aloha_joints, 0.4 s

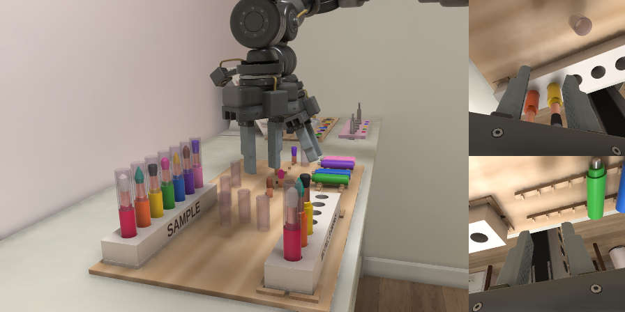R joints 95 31 -114 105 -71 22 -6, 418 -223 105, -39 8 -92, -21 -98 0, 33. L joints 105 0 -117 94 -63 14 137, 499 26 149, 0 0 -100, -72 -69 0, 36. Torso joints 778. Base. Camera 424 650 315, 18 -95 -24, -98 -18 -4
[1.838, 0.007, -2.036, 1.644, -1.093, 0.238, 2.393, 0.33, 1.659, 0.549, -1.991, 1.829, -1.235, 0.385, -0.107, 0.30, 0.778, 0.000, 0.000, 0.000]

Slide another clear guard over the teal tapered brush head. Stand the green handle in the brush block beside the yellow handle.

[1.771, -0.156, -2.057, 1.439, -1.080, 0.257, 2.317, 0.33, 1.648, 0.650, -2.089, 1.773, -1.232, 0.385, -0.315, 0.30, 0.779, 0.000, 0.000, 0.000]
